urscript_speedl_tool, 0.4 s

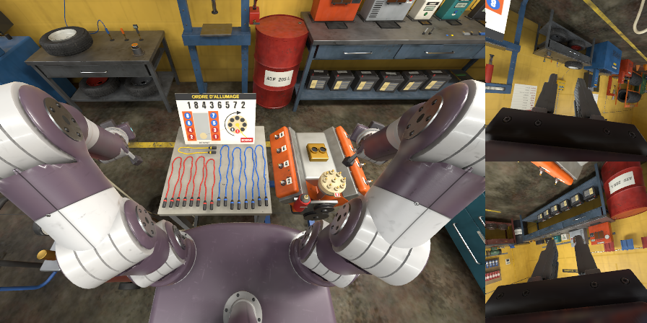R 425 478 431, 45 51 73, -85 0 53, 30. L -431 469 435, -46 50 74, -85 0 -53, 30. Base. Head 0 57. Camera 1742, 0 84 54, 100 0 0

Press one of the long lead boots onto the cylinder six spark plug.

speedl(in_tool([0.000, 0.007, -0.005, 0.00, 0.00, -0.01]), a=5) # right
rq_move(174) # right
speedl(in_tool([0.000, 0.007, 0.004, 0.00, 0.00, -0.01]), a=5) # left
rq_move(173) # left
set_base([0.000, 0.024, 0.004])
set_head([0.00, 0.00])
